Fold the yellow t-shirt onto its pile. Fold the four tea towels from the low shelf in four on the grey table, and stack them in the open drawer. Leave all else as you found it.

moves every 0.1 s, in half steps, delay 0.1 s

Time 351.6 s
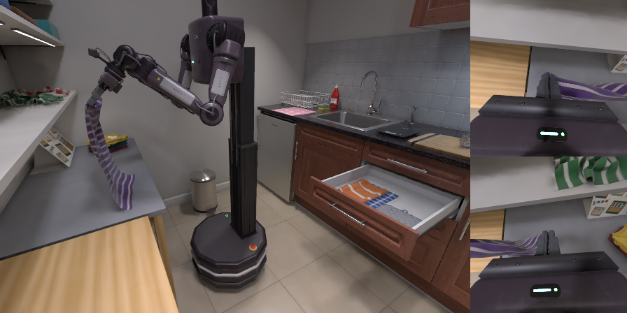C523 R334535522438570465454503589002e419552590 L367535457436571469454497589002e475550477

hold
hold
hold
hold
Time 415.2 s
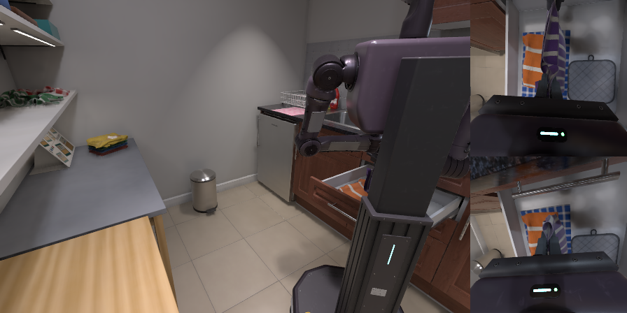C523 R713635526505596528544523413004e681587426 L680633509528588537543523413005e575584476

R499532498e503540503 L499534498e500540498
R499518498e507536504 L498520500e500536500
hold
R498498500
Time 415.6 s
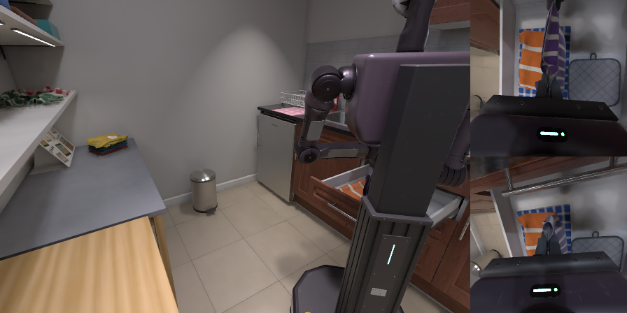C523 R713641526505596528544523413004e682596425 L680640509529588537543523413005e575593476

hold
hold
hold
hold
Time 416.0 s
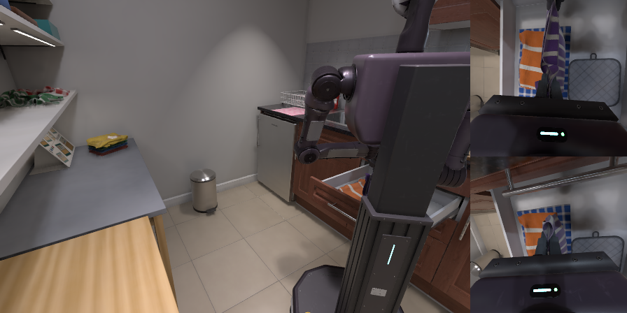C523 R713641526505596528544523413004e682596426 L680639509528588537543523413005e575593476

hold
hold
hold
hold
hold
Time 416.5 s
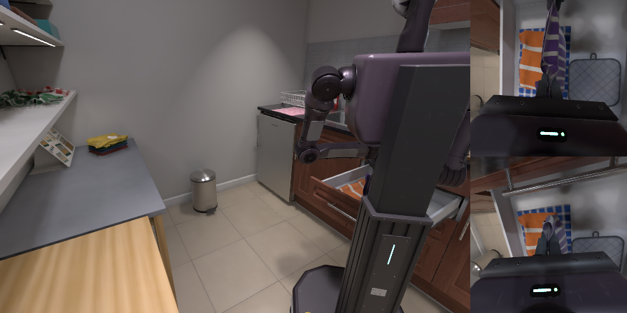C523 R713641526505596528544523413004e682596426 L680639509528588537543523413005e575593476

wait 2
R498502500 L496504499
R498508501 L496508501
R497512505 L495514505498498500500
R496516509 L494518509498498501500
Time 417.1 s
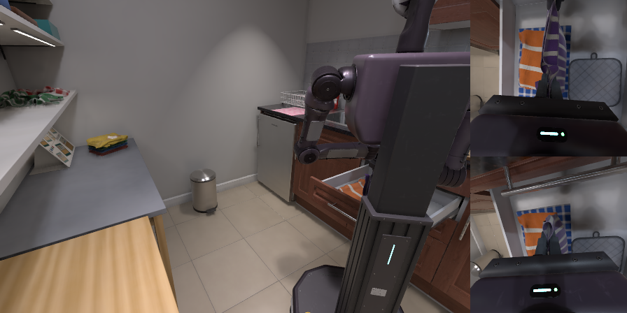C523 R713642526505596528544523413004e682596426 L679640509528588538544523413005e575593476

R493520513 L493522511
R490524514 L490524514
R490526516 L488526515500500502500
R489524518499500498500 L487526519498500501500
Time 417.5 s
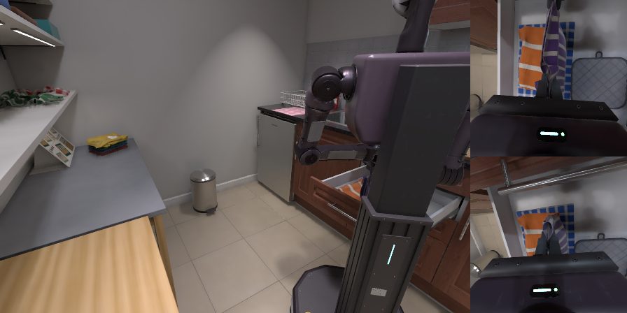C523 R711647529505596528544523413004e681596428 L678645512528589537544522413005e575594474

R488522522 L488524522496498501500
R488522522498500500500 L486524523
R486522523498500500500 L486524523
R485522525 L486524523498500501500
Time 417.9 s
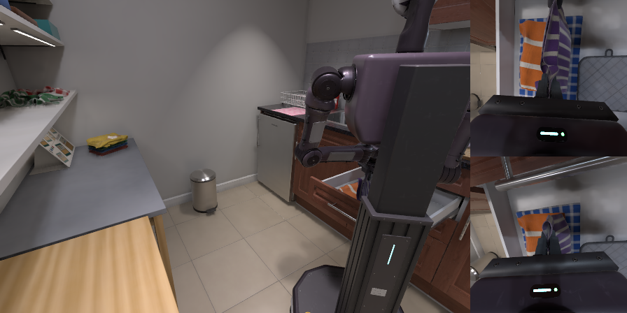C523 R709653534506596526544521413004e683596432 L676651517526590535544521413005e575594471

R485522525499500498500 L486524523496500501500
R486522523 L486524523
R488522522498498500500 L486524521498498500500
R486522521498498500500 L486526521496498501500
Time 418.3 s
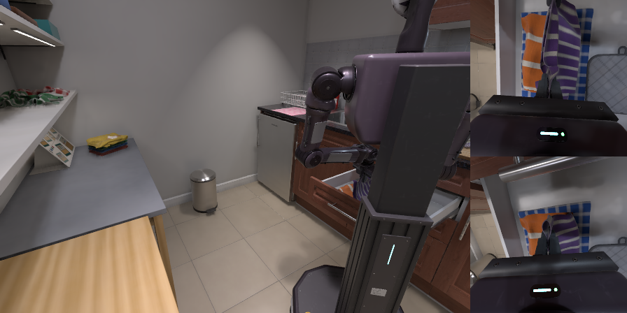C523 R706658540507597525544520412004e684596438 L673657523526591533544520412005e576595470

R487524519497500497500 L489528520
R489526520 L489526520496500501500
R491526518498500500500 L489526520
R489524518498500500500 L489528518496498499500
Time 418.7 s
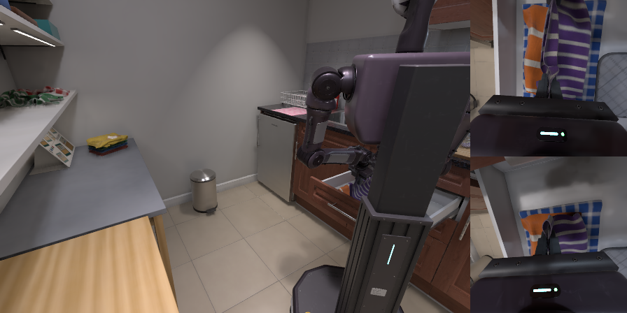C523 R703664545508597523544517412004e685595445 L670663528525592531544517412005e578595469

R489524518497500497500 L489526518
R490524516 L490524516498500501500
R493520513 L490520514498500501500
R493516511498500500500 L491516510
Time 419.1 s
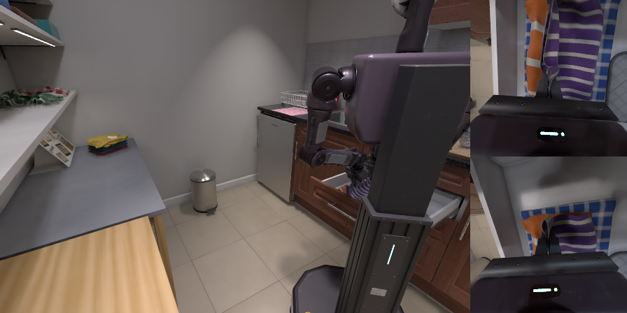C523 R701670549509597521545515412004e685594451 L668670532525593529545515412005e580595470

R494510507 L494512507498500500500
R497506505 L497508505
hold
hold
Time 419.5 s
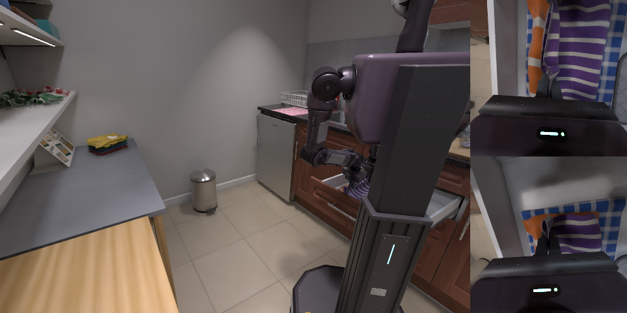C523 R700674551509598520544514412004e684592455 L667673534525593527544514412005e581594471

hold
hold
R498498501500500500510 L496500501500500500510
R497498505500500500512 L495500505500500500511
R496498507 L494498509
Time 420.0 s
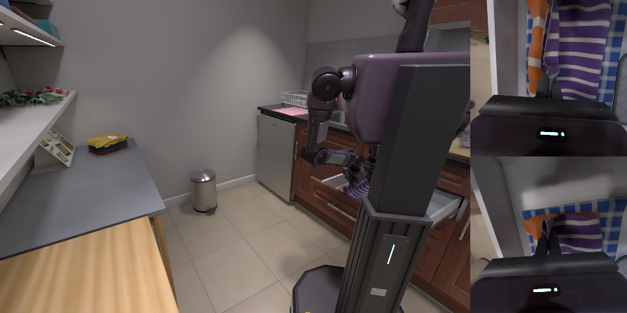C523 R700674551509598520544514412004e684592455 L667673534525593527544514412005e581594471

R494498507500500500515 L494498507500500500519
R494498507 L496498507
R495498505500500500508 L496498507500498500516
R495498505 L496498507
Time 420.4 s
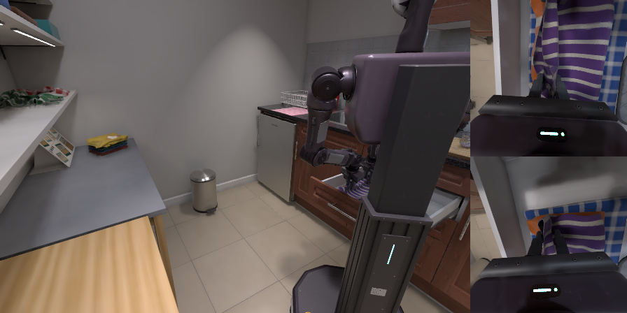C523 R699674553509598520544514411024e684591457 L666673536525593527544514411024e581594472

R496498507 L494500507
R494498509 L494498509
R493498511 L493498511
R489496518 L490496516
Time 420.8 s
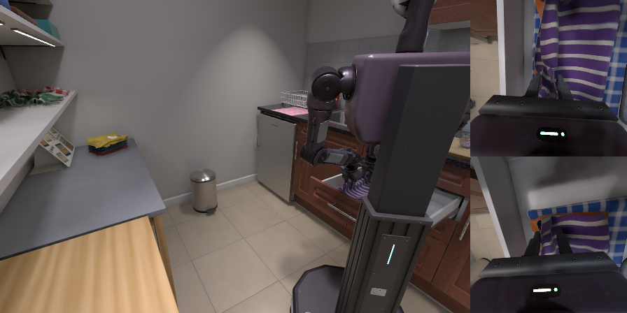C523 R698674555509598520544514411032e684591459 L665673538524593527545514412032e582594472

R486492521500500500497 L488492522500500500497
R486482523 L488484524
R489474520500498500497 L488474522
R494466509 L493466511500500500508
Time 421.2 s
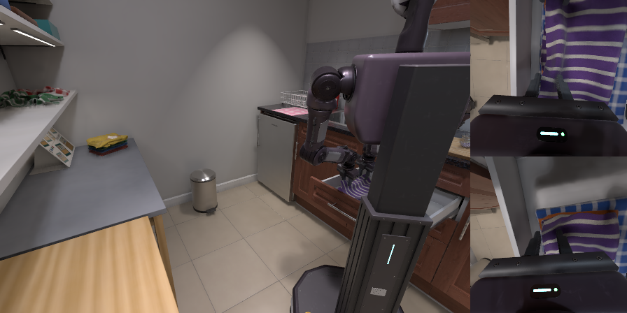C523 R696672560509598520544514411030e684588464 L663672543524593527545514412032e581594474

R501462496500500500503 L499464498500500500510
R505462489 L503462488500500500503
R505462487 L506462485
R506464485 L508464485
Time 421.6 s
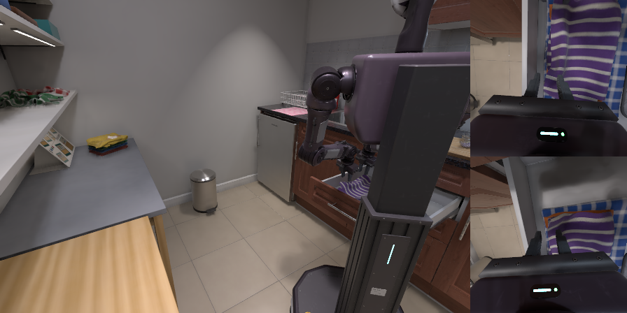C523 R695664561509598520545514412029e684589462 L662664543525593527545514412041e580594472

R506468483 L508468484
R510470478 L509472480
R513472474 L510472476
R511476474 L511476474
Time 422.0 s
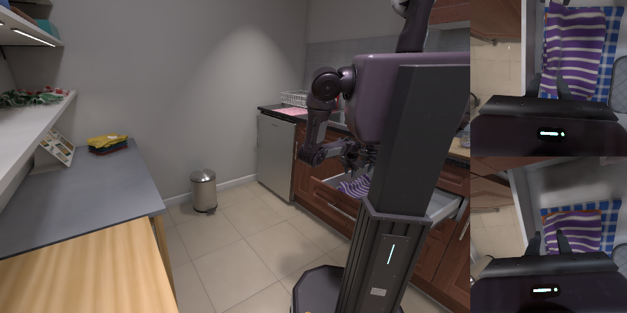C523 R697657557509598520545514412032e685592457 L664657540524593527545514412032e579595470

R510480476 L511480474
R509486480 L509486480
R505490487 L505490487
R502496492
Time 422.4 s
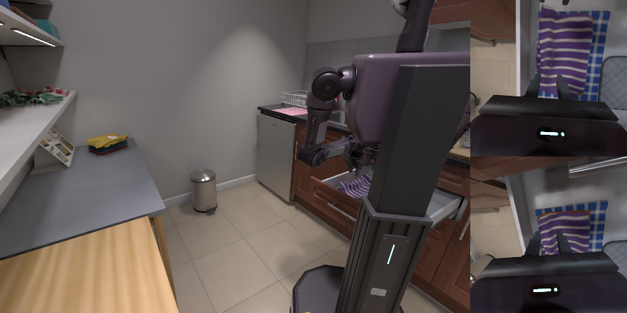C523 R700653552509598520545514412032e687593452 L666652535524593527545514412032e578595469

hold
hold
R500496498 L500496498
R500486498e503486503 L500486498e501486502
R500474498e501472502 L499474498e501472502
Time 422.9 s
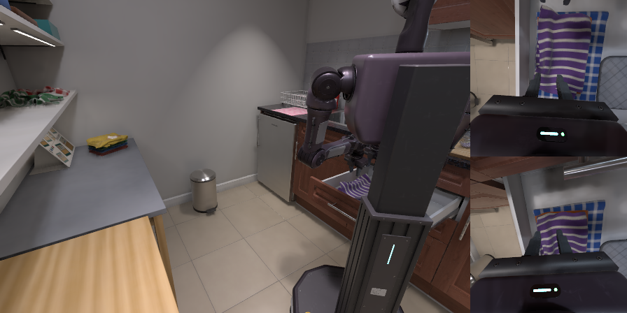C523 R700652551509598520545514412032e687594451 L667652534524593527545514412032e578595469

R498462500e499462504 L498464500e501462502
R498454500e499460504 L499456498e504460501
R498448500e501458504 L498448500e504460499
R499450498e501458502 L499450498e504460499
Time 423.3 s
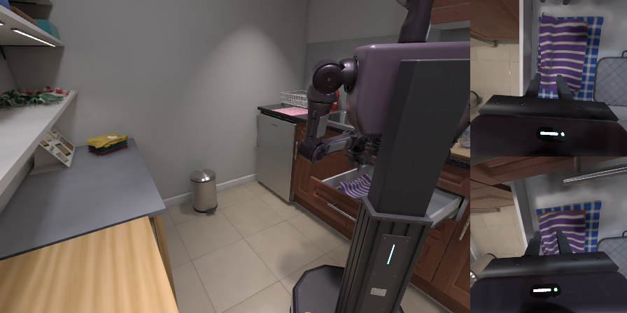C523 R700644551509598520545514412032e688586451 L667644534525593527545514412032e578588469

R499456498e501458504 L499456498e504460501
R499458498e499460504 L500458498e503460503
R498462500e499460504 L500462500e503460503
R498462500e499460504 L498462500e504460501
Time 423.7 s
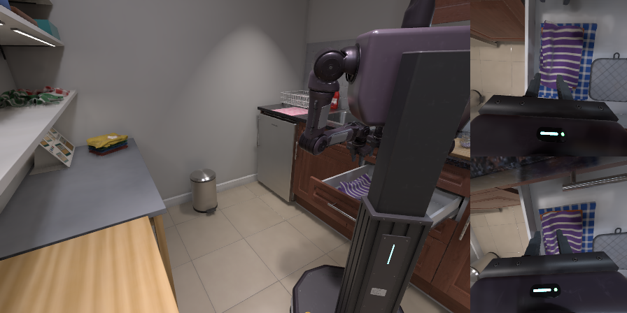C523 R700634551509598520545514412032e688577451 L667634534524593527545514412032e578579469

R500458498e499460504 L499460498e502460500
R500458498e499460504 L499460498e502460500
R499460498e499460504 L499460498e504460501
R499460498e499460504 L499460498e504460501
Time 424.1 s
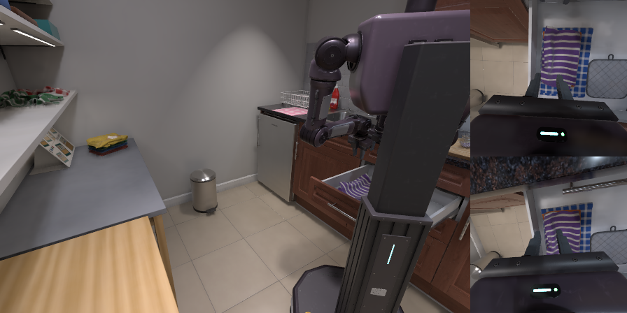C523 R700625551509598520545514412032e688568451 L667625534525593527545514412032e578570469

R499460498e499460504 L500462498e503460503
R499460498e499460504 L498460500e503460503
R499462498e499458506 L498460500e504460501
R499468498e497458505 L499468498e504460501
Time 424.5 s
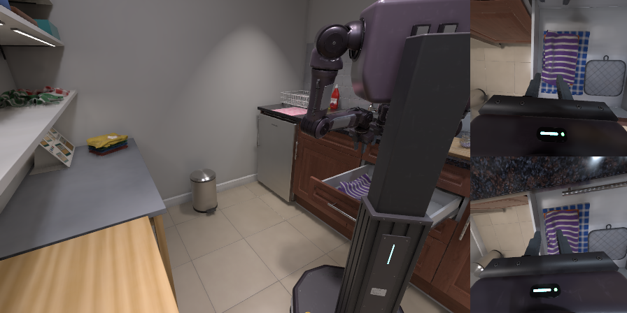C523 R700617551509598520545514412032e688560451 L667616534524593527545514412032e578561469

R499480498e497468505 L499482498e503470503
Re497486505
hold
hold
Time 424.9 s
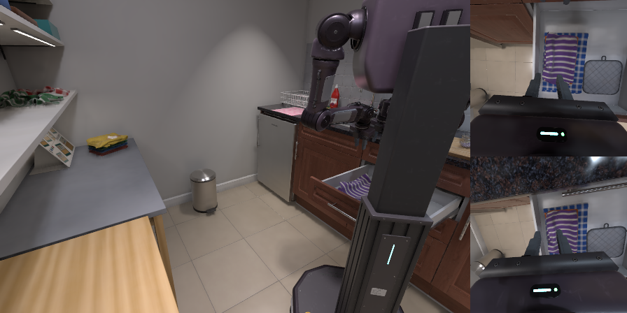C523 R700612551509598520545514412032e688553451 L667612534524593527545514412032e578555469

R500496500 L500496498
hold
B500501501
B503506508
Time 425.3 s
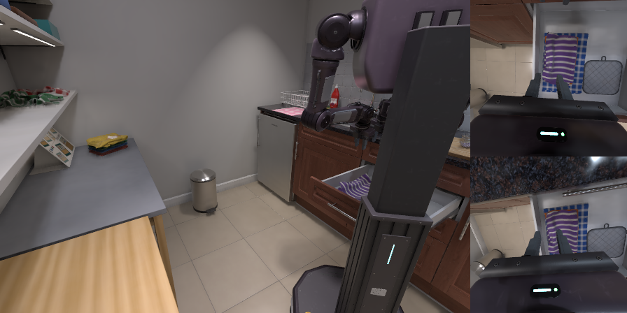C523 R700612551509598520545514412032e688553451 L667612534524593527545514412032e578555469

B507514518
R494498500500500498500 B511523530
B514531541
B517538550
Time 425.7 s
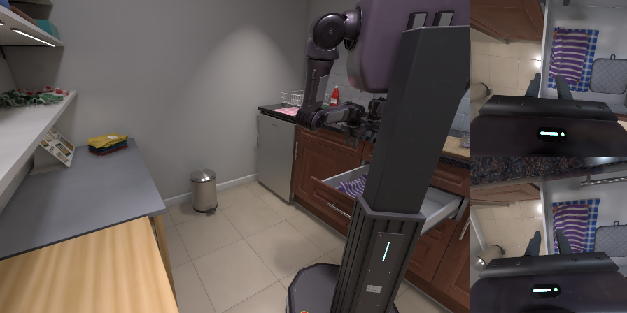C523 R685612560507598521551514415032e681553458 L654612541522593529551514415032e571555470

B519545558
B521550565
B522554570
B523556573
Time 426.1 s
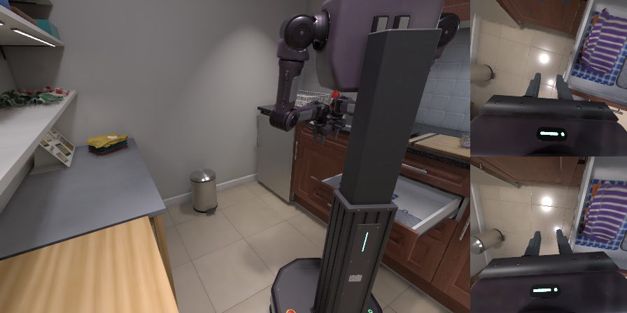C523 R639612581504598522566514426032e657553478 L612612556517593532566514426032e546555471

B523558576
B523558576
B523556574
B522553570
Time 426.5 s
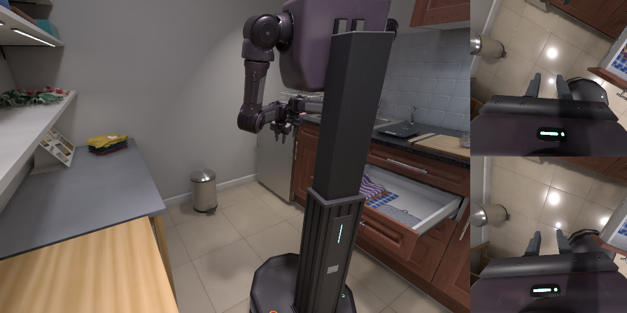C523 R579613594499598522581514443032e621554498 L558612563509593535581514443032e514555465

B521550565
B519544558
B516538550
B513531541
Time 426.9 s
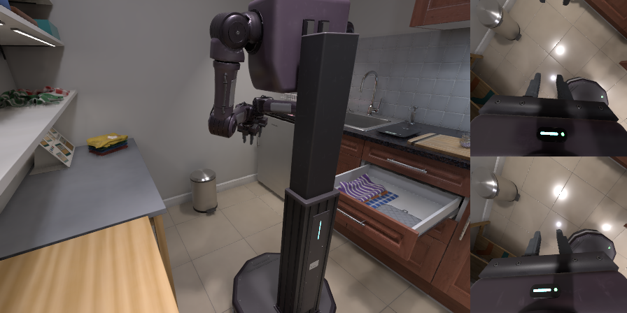C523 R527612593495598521591514460032e586554507 L512612559502593537591514460032e488555454

R506498500 B511523530
B507514519
B503505508
B502498504
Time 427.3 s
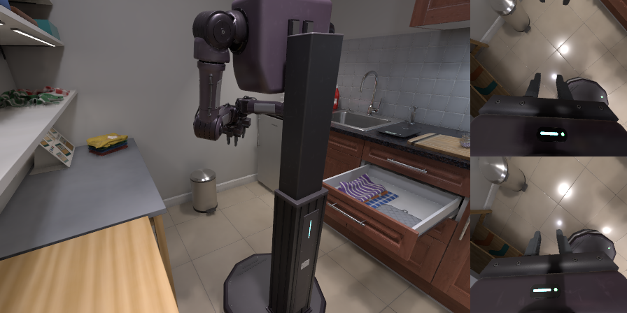C523 R505612590493598521594514468032e568554509 L494612554499593537594513468032e476555446

B505494506
B510491513
B514488519
B518485525
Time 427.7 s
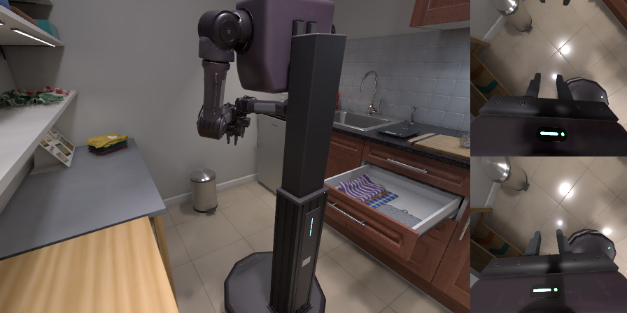C523 R504612593492597521595514471032e567553513 L493612557497593537595514471032e477555448

B523482530
B527479535
B530475540
B533472545
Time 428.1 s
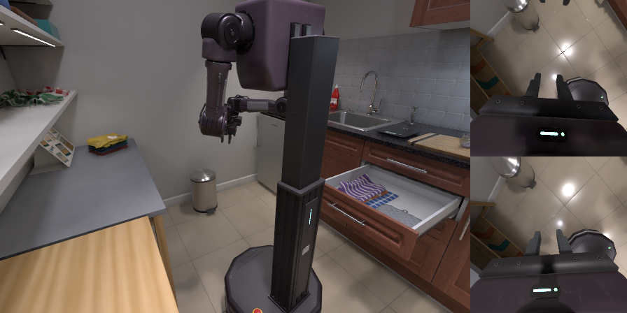C523 R490612602490597520597514480032e562553528 L483612565494593536597514480032e479555455

B536470549
B539468553
B542466557
B546464561
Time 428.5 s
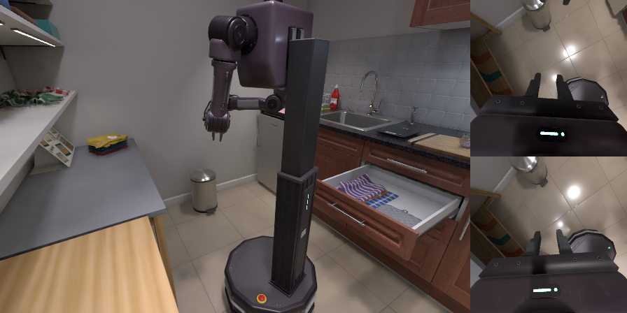C523 R470612613487597518599514496032e553553550 L469612576488593535599514496032e481555465

B548462564
B550460566
B552459568
B553458571
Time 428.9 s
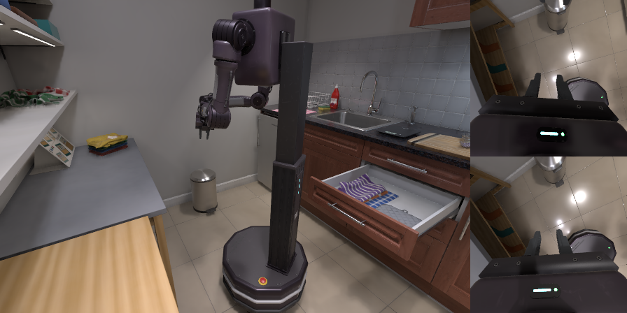C523 R440612623484598515598514516032e535553577 L447612586482593532598514516032e482555480

B554457572
B555457573
B556457573
B556457574
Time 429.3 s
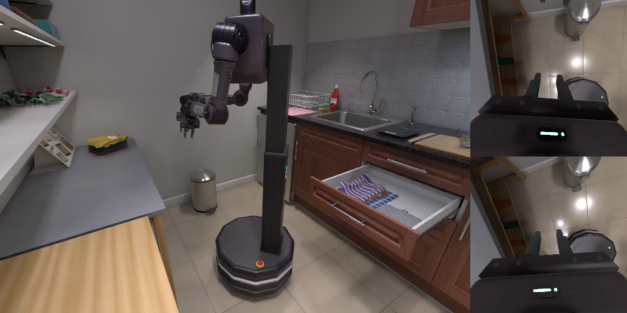C523 R406612627481598511592514537032e508553603 L421612592475593527592514537032e479555497

B555456573
B554457572
B554458571
B553459570
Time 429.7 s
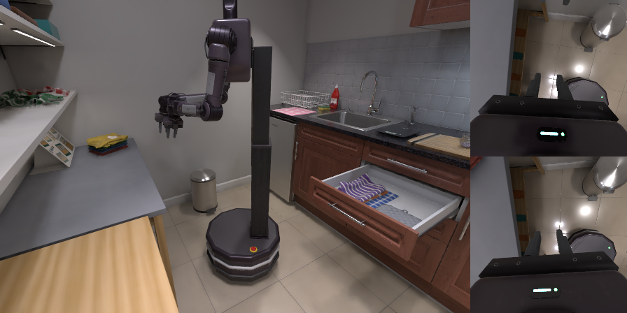C523 R371612623479598506581514557032e477553623 L393612592470593520581514557032e472555512

B551460568
B548461565
B546463562
B544465558
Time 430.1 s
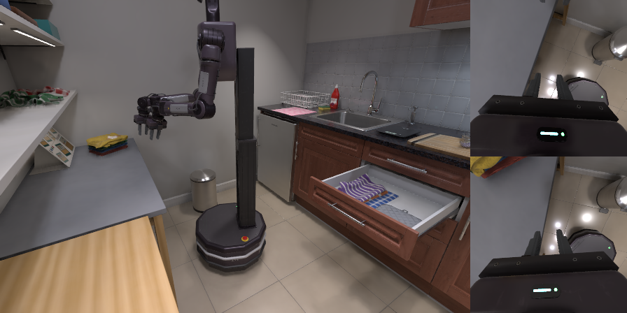C523 R341613611478598502567514573032e444553634 L369612586466593513567514573032e462555524

B541467555
B538469551
B534471547
B531474542
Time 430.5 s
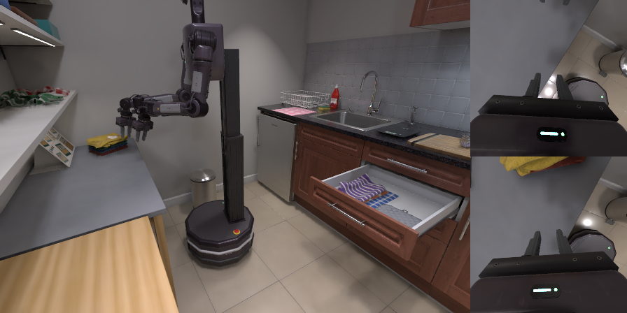C523 R319612598478598498554514583032e415554638 L351612578464593508554514583032e453555533

B527477537
B523480532
B519483527
B516487521
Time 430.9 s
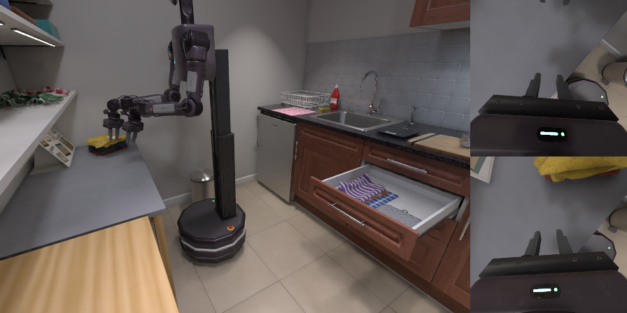C523 R306613588478598495545514588032e396554638 L339612571464593504544514588032e446555538

B512490515
B507493510
B503497505
hold
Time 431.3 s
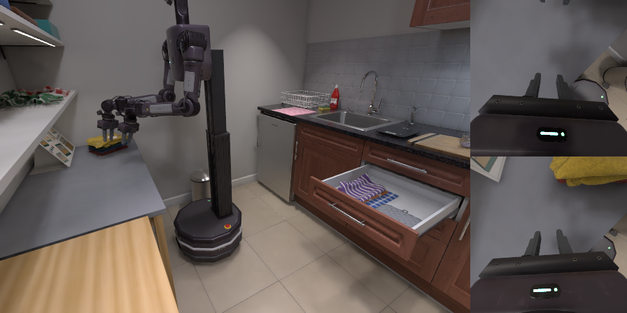C523 R301613583479598495541514590032e388554637 L335612568464593502541514590032e442555540

hold
hold
hold
hold
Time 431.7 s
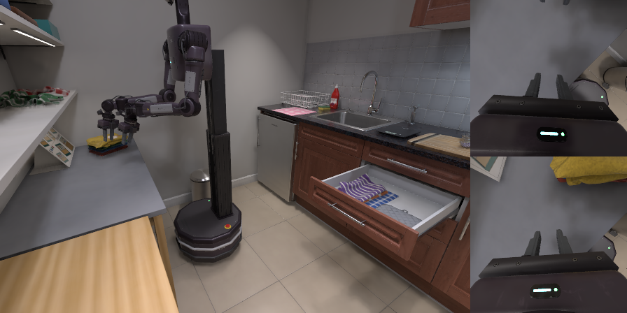C523 R302612583478597495541514590032e387554637 L336612568463593502541514590032e442555540

hold
hold
hold
hold
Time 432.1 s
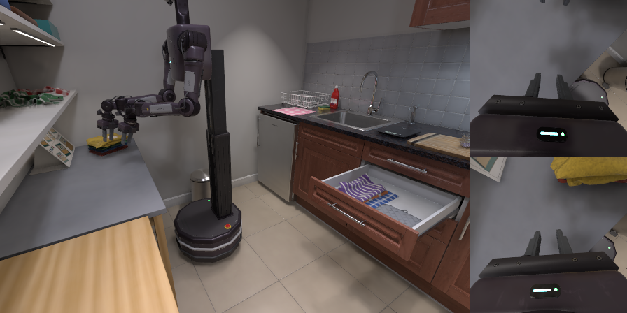C523 R301612583479598494541514590032e387553637 L335612568464593502541514590032e442555540

R502494500500498502500 L504496493500498500500
R500492500501494502500 L504492483501496502500
R500488500501490504500 L505490472501494502500
R502482499500488506500 L507488465501492502500
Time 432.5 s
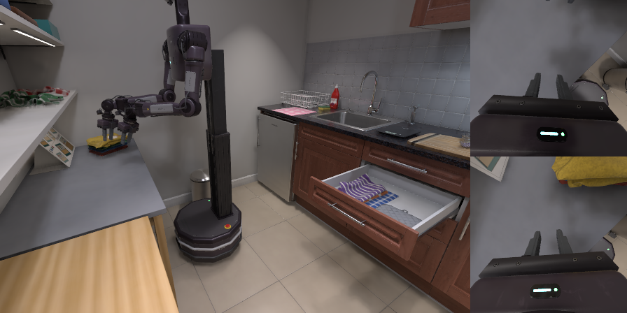C523 R301611583477597494538514592032e387554637 L336611566463593502539514591032e443555540

R502478499502484509500 L507482456501490502500
R500474500502480509500 L509478449501488502500
R498468501503478511500 L508474444503486503500
R498462500503476513500 L505468439503484505503
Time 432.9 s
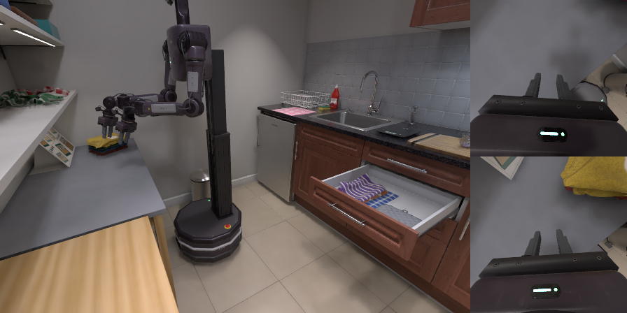C523 R301606583472596492524515596032e388554640 L337607555461592500531513594032e447555539

R499456498503474513500 L503462441503482505500
R497450495502472515500 L500460444503480505500
R497446495502472515500 L498458452504478507500
R499442496502472515500 L492454459504474509500
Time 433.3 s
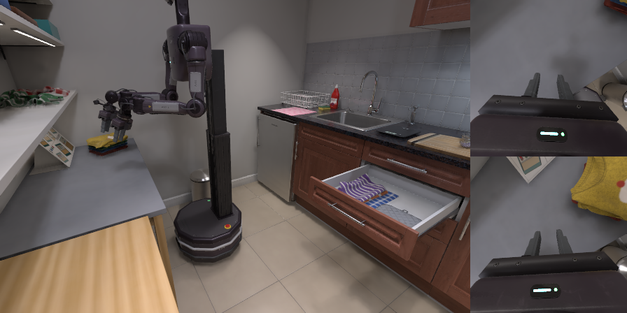C523 R300596582464592487502514599032e389555646 L337599542458590497516511598035e451556540

R500438494502472515500 L488450464504470509500
R500436494502474515500 L488446464506470510500
R500434494502474517500 L488442466505470512500
R500434492502472517503 L487440468505468512500
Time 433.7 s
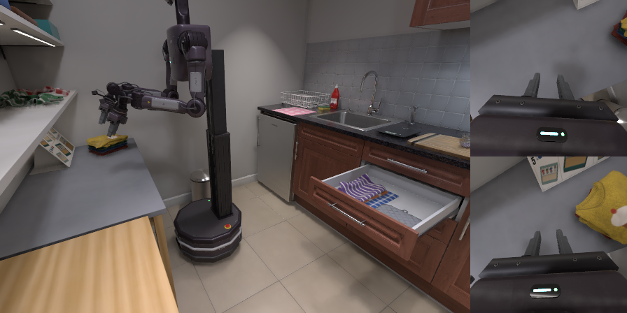C523 R299582581456588480479512597032e389555649 L335587534452587490493507599035e451556540

R500432492504472516500 L486438472505468512500
R499432489502474515500 L486436474505468512500
R499432489500478515500 L484436475505468512500
R498432491500482515500 L483434479505470512500
